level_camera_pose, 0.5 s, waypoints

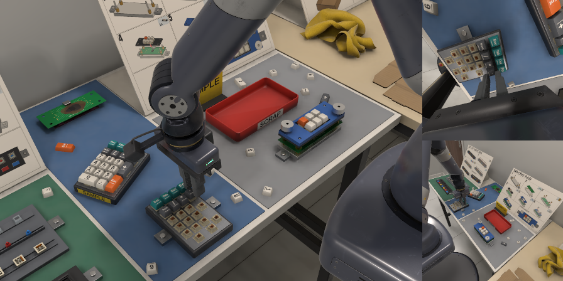R -30 630 597, 9 99 9, -67 0 74, 15. Base. Camera 1477, 0 66 75, 100 0 0
R492658399509599509433500574015 B500500500

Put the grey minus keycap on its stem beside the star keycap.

R493658399509599507433501574030
